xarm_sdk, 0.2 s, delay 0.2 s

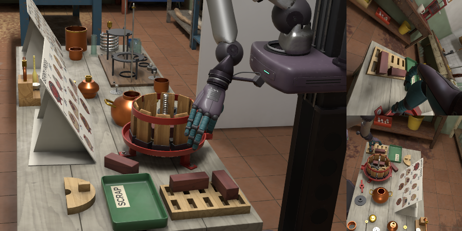R 365 191 141, 19 -14 -97, 46 89 -4, 67, tips 16 -6 124, 19 32 78, 4 119 123, -13 114 119, -29 107 101. Base. Camera 832 1543 799, -25 -89 -39, -97 24 6
arm.set_servo_cartesian([364.7, 190.7, 141.0, -177.7, 13.3, 153.1])
arm.set_gripper_position(594)
arm.move_thumb(16.3, -6.5, 124.2)
arm.move_index(19.3, 32.4, 78.4)
arm.move_middle(3.7, 118.8, 123.4)
arm.move_ring(-13.2, 114.0, 119.3)
arm.move_little(-29.4, 106.5, 100.9)
base.move(0.0, 0.0, 0.0)

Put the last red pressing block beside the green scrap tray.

arm.set_servo_cartesian([399.0, 102.4, 184.1, -177.5, 14.0, 118.7])
arm.set_gripper_position(597)
arm.move_thumb(16.3, -6.5, 124.1)
arm.move_index(19.3, 32.0, 78.9)
arm.move_middle(3.6, 118.8, 123.2)
arm.move_ring(-12.8, 114.1, 119.1)
arm.move_little(-29.7, 108.1, 100.5)
base.move(0.1, 0.0, 0.0)
